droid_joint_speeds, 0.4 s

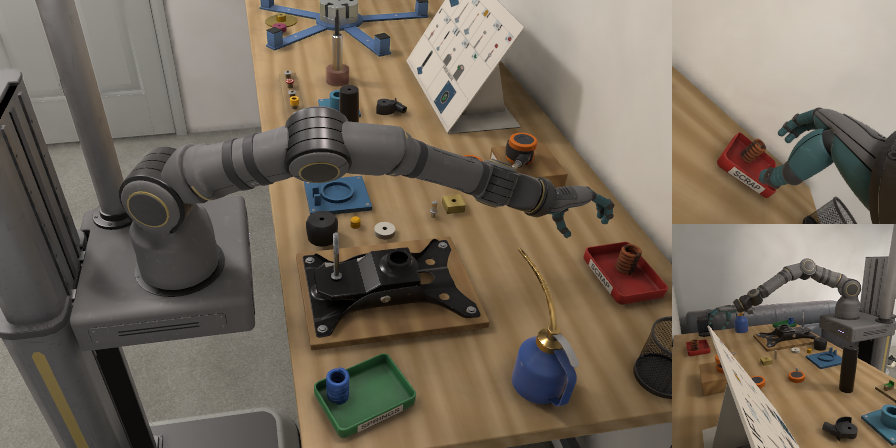R joints 21 61 30 65 41 -13 -66, 765 -36 120, 49 -2 -87, 87 -5 49, 51, tips 13 7 105, 20 71 105, 5 71 105. Torso joints 571. Base. Camera 210 -797 817, 11 76 -64, 99 -15 -1

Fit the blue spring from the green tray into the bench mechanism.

[-0.02, 0.01, -0.02, -0.03, 0.02, 0.01, -0.01, 0.37, 0.000, 0.000, 0.000, 0.000, 0.000, 0.000, 0.000, 0.000, 0.000, 0.000, -0.266, 0.034, 0.000]
